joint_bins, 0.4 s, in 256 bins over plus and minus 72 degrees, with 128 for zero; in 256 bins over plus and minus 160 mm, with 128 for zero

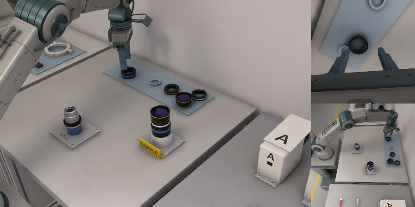R joints -2 49 22 62 -17 73 74, 690 143 68, -1 -1 -100, -79 -62 1, 65. Torso joints 437. Camera -23 -741 683, 56 59 -58, 70 -72 -6

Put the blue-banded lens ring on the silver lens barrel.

127 131 128 123 127 130 123 151 128
